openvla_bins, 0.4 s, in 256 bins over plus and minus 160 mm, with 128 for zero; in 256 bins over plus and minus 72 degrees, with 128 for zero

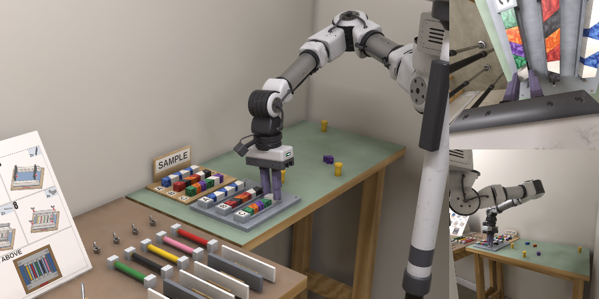R 116 107 1555, 9 96 27, -76 -11 64, 19. Base. Camera 701, 1 -93 -36

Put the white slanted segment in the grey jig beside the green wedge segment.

126 132 128 134 125 135 30 128 128 128
